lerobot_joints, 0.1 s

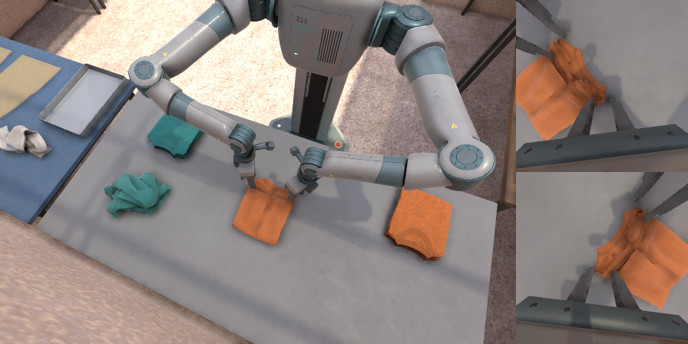R joints 84 30 -103 114 74 -71 -27, 535 -77 28, 9 10 -99, 90 41 12, 43. L joints 91 31 -113 116 75 -63 -31, 531 96 28, 9 -11 -99, -86 49 -13, 38. Torso joints 695. Base. Camera 863 145 979, -35 -21 -91, -39 92 -6
{"right_j1.pos": 84.5, "right_j2.pos": 30.1, "right_j3.pos": -103.3, "right_j4.pos": 114.4, "right_j5.pos": 73.8, "right_j6.pos": -71.5, "right_j7.pos": -27.4, "right_grip.pos": 33, "left_j1.pos": 91.3, "left_j2.pos": 31.4, "left_j3.pos": -112.7, "left_j4.pos": 116.4, "left_j5.pos": 75.5, "left_j6.pos": -63.1, "left_j7.pos": -31.4, "left_grip.pos": 29, "t1.pos": 695.4, "forward.pos": 0.0, "left.pos": 0.0, "turn_left.pos": 0.0}

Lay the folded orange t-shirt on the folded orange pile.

{"right_j1.pos": 83.5, "right_j2.pos": 30.0, "right_j3.pos": -103.7, "right_j4.pos": 114.0, "right_j5.pos": 72.6, "right_j6.pos": -71.0, "right_j7.pos": -27.2, "right_grip.pos": 33, "left_j1.pos": 90.4, "left_j2.pos": 31.2, "left_j3.pos": -113.0, "left_j4.pos": 115.9, "left_j5.pos": 74.4, "left_j6.pos": -62.6, "left_j7.pos": -31.2, "left_grip.pos": 29, "t1.pos": 695.4, "forward.pos": 0.0, "left.pos": 0.0, "turn_left.pos": 0.0}
